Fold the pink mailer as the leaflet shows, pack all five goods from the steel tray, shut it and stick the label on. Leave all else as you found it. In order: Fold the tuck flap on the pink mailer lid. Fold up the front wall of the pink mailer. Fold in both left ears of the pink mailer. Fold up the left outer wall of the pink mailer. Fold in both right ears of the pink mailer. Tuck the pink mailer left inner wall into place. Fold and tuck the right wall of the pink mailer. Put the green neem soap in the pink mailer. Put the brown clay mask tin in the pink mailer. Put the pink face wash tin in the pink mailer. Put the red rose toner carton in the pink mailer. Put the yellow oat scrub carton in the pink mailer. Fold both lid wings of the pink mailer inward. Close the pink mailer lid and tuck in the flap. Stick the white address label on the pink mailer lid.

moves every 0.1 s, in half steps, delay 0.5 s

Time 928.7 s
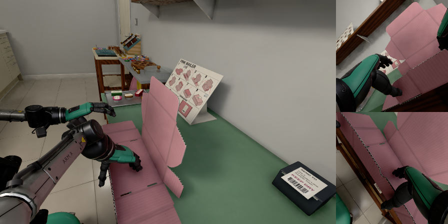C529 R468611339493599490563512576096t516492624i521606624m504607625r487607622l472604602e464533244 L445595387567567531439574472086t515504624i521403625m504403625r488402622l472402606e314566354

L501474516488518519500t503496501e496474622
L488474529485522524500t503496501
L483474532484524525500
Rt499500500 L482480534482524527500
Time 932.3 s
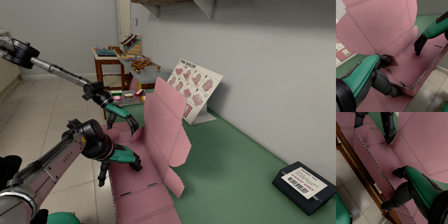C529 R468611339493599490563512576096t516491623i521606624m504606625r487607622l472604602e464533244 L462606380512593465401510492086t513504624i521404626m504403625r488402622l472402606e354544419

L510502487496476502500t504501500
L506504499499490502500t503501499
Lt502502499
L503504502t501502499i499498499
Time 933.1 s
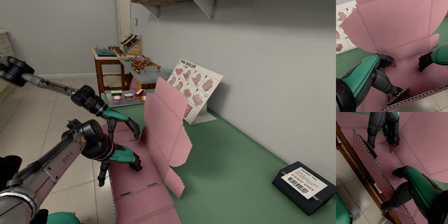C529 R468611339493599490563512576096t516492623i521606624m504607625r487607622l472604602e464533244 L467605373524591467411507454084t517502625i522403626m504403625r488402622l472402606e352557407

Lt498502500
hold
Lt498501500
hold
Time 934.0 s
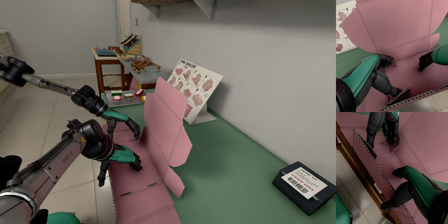C529 R468611339493599490563512576096t516492623i521606624m504607625r487607622l472604602e464533244 L467605373524591467411507454086t515504624i521402625m504403625r488402622l472402606e352557407

hold
Lt501501500i500500499
hold
Lt501500500
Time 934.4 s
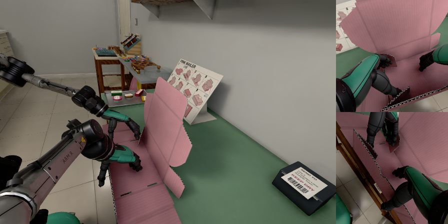C529 R468611339493599490563512576096t516492623i521606624m504607625r487607622l472604602e464533244 L467606373524591467411507454086t514504624i521403625m504403625r488402622l472402606e353557407

L503502500
hold
hold
L494496525504500495500t501501500i501500500
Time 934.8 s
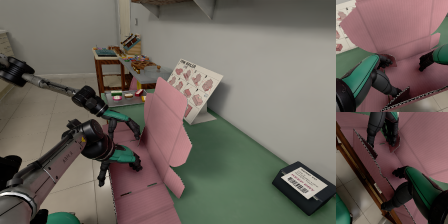C529 R468611339493599490563512576096t516492623i521606624m504607625r487607622l472604602e464533244 L467606373524591467411507454086t514504624i521403626m504403625r488402622l472402606e353557407

L483490550510498490500
L477488560513498490500t501501500e460472527
L475488556516500489500i500499500
L475490549523500490500
L473492542528498489500t499500500
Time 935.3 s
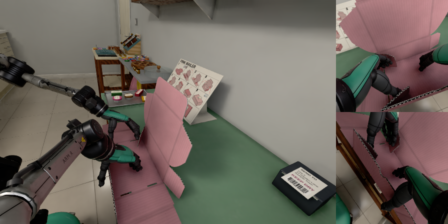C529 R468611339493599490563512576096t516492623i521606624m504607625r487607622l472604602e464533244 L467606373525591467411508455085t515503624i521403625m504403625r488402622l472402606e351557408

L474492538531496488500
L475492536530496490500
Rt499500500 L486496522519498494500
Rm500502502 Li500501500
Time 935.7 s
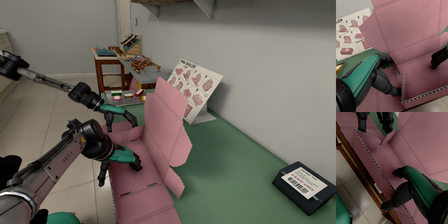C529 R468611339493599490563512576096t516492623i521606624m504607625r487607622l472604602e464533244 L462603385532592476413519455086t516504625i522403625m504403625r488402622l472402606e344552412

hold
L503502502500500500500
L503502502
Rm500503501
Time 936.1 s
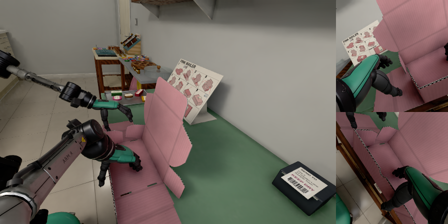C529 R468611339493599490563512576096t516492623i521606624m504607625r487607622l472604602e464533244 L456601394540592497416535459086t515504624i521402625m504403625r488402622l472402606e335551412

Rt500501500
hold
hold
hold
Rm500503500
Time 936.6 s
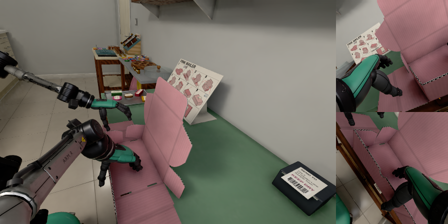C529 R468611339493599490563512576096t515492623i521606624m504606625r487607622l472604602e464533244 L455601395541591500416538460086t515504624i521403625m504403625r488402622l472402606e334551411

hold
hold
Rm500503501
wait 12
Rt501500500m500503502
hold
hold
hold
Rt499500500
hold
hold
hold
Rm500504500
hold
hold
hold
hold
hold
hold
hold
hold
hold
hold
Rm499503501
hold
Rt499501500
hold
hold
hold
Rm500503501
hold
hold
hold
hold
hold
hold
hold
hold
Rt500500501
hold
hold
Rt501501500m500503502
hold
hold
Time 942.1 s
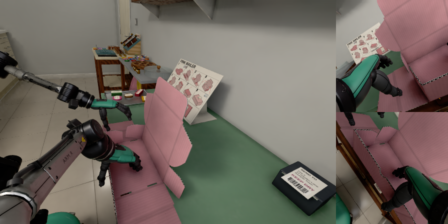C529 R468611339493599490563512576096t515492623i521606624m504607625r487607622l472604602e464533244 L455601395541591500416538460086t515504624i521403625m504403625r488402622l472402606e334551411

Rm500503501
hold
hold
hold
Rm500503500
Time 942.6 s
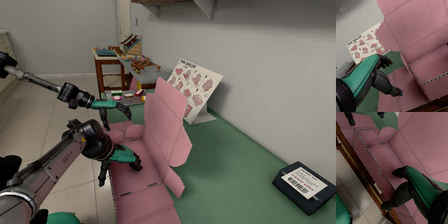C529 R468611339493599490563512576096t516492623i521606624m504606626r487607622l472604602e464533244 L455601395541591500416538460086t515504624i521403625m504403625r488402622l472402606e334551411

Rt499500500
hold
Rm500503501
Rm500503501
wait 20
Rm499503502
hold
hold
hold
hold
L480504513513496492500t500499500i500502500m500502500r500501500l500498499
Rm500503500 L458504523526490485500t500494500i500508500m500507500r500507500l501503501e448504479
Rm500504500 L448506526532490481500t500489500i500513500m500513500r500512500l501507503
L448506526528490479500t500489500i500506500r500512500l500506503
L446510519525492474500t500496500i500506500m500505500r500505500l500507502e439502459
L442514514521496468500t500497500m500503500r500503500l500504501e442498461
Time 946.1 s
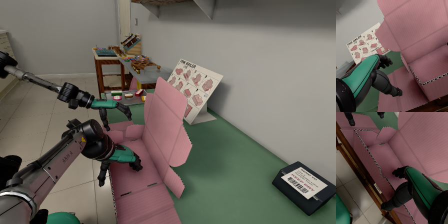C529 R468611339493599490563512577096t515492623i521606624m504606626r487607622l472604602e464533244 L455600396542591502417539460086t515504624i521404625m504403625r488402622l472402606e332551410

L441518508517498468500i500502500m500501500l500505501e451496468
L444524505516500469500t501488500i500505500m500503500l500501499e470496480
L461538505512500477500t500498500i499500500m500501500l499499499
L478552506505502486500t500493500i500504500m500503500l499497498
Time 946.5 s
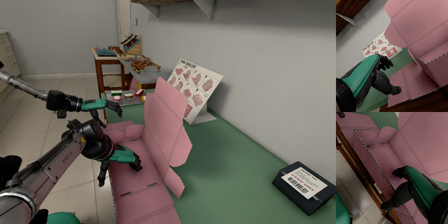C529 R468611339493599490563512576096t515492623i521606624m504607625r487607622l472604602e464533244 L443601402554581524427559465064t515493625i521414625m504415625r488414622l472408608e319552403

L499550512502500494500t500504499i500498500m500499500
L518540516t500503500
L534520521
L543498523
